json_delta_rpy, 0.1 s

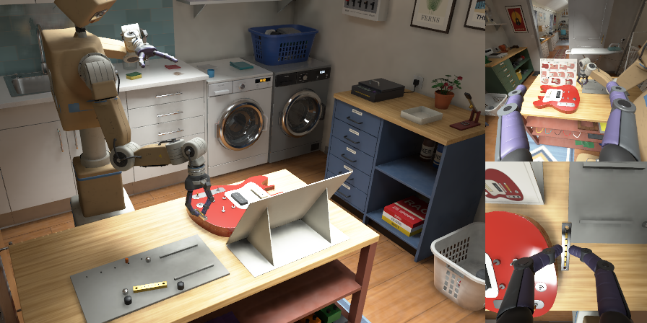R 263 -588 111, 0 -16 -99, -100 -7 1, 8, tips 0 -13 145, 0 12 145. L 295 -60 514, 21 -95 -21, -98 -21 0, 126, tips 0 75 146, 0 -74 147. Base. Camera -193 -1805 979, 40 79 -46, 90 -44 3

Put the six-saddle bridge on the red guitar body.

{"right": {"position": {"x": 23.8, "y": 14.9, "z": -0.1}, "rotation": {"roll": 1.0, "pitch": 0.1, "yaw": 0.0}, "grip": 0.00}}
